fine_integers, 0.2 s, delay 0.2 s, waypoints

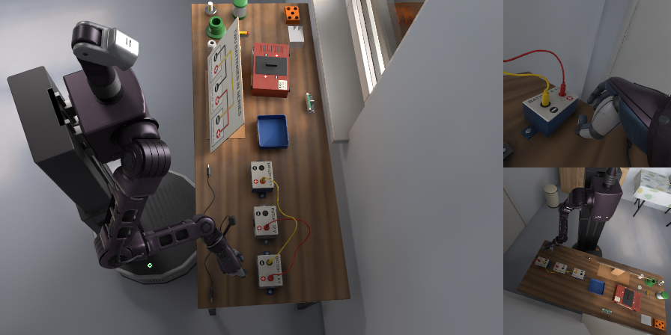R 227 -435 78, 46 -30 -83, -16 -95 26, 14, tips 14 21 91, 14 58 92, 5 37 62, -8 34 55, -18 33 50. Base. Camera 57 -622 1503, 22 31 -92, 90 -43 7
22681,-43501,7805,27530,-1362,7157,1374,1419,2086,9085,1427,5761,9153,523,3680,6231,-813,3418,5540,-1810,3317,4972,0,0,0

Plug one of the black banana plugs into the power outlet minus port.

19296,-43916,6743,27546,3323,2858,1395,1397,1952,9080,1429,5747,9155,502,3701,6266,-822,3427,5452,-1767,3342,4893,29,-5,-2
